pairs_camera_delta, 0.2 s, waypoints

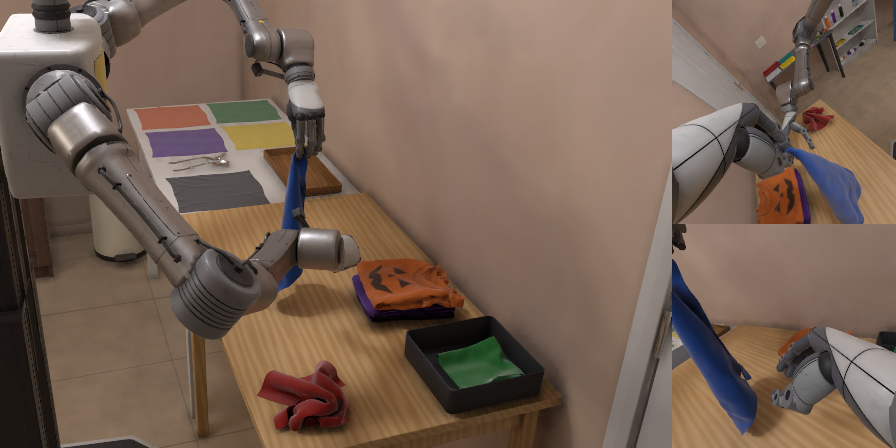R -30 77 1652, -43 34 84, 83 -22 51, 28, tips 15 29 134, 25 74 135, 7 74 135, -11 74 131. L -72 -156 1664, 0 93 37, -33 -35 88, 0, tips 18 -48 132, 25 -60 135, 6 -59 135, -11 -55 131. Base. Camera 1747, 4 -90 -44

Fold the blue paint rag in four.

R: position x=+0 y=-22 z=+22 rotation rx=+0.4 ry=+0.0 rz=+0.1 grip=+1 thumb thumb_x=+0 thumb_y=-1 thumb_z=+0 index index_x=+0 index_y=-1 index_z=+0 middle middle_x=+0 middle_y=-1 middle_z=+0 ring ring_x=+0 ring_y=-1 ring_z=+0 | L: position x=+0 y=+1 z=+0 grip=+1 thumb thumb_x=+1 thumb_y=-14 thumb_z=-6 index index_x=-2 index_y=+10 index_z=-4 middle middle_x=+1 middle_y=+3 middle_z=-1 ring ring_x=+0 ring_y=+0 ring_z=+0 | base forward=+0 left=+0 turn_left=+0.0
